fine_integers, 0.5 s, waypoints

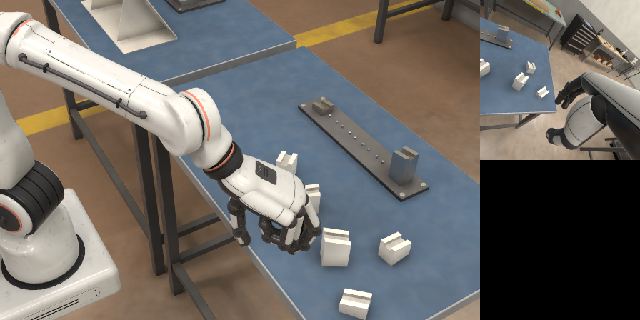R 397 -341 241, -4 -1 -100, 84 -55 -3, 61, tips 22 25 177, 34 107 178, 9 107 178, -14 57 94, -30 56 85. Base. Camera -10 -939 1050, 38 65 -66, 86 -51 0
39725,-34101,24081,-27545,-14934,623,6117,2157,2471,17659,3382,10717,17810,871,10719,17798,-1371,5702,9369,-2990,5574,8488,0,0,0

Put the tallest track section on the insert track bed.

49713,-32237,19586,-30739,-6761,1073,6022,2157,2571,17659,3381,10754,17810,873,10696,17801,-1376,5706,9365,-2983,5571,8404,-17,-5,-6
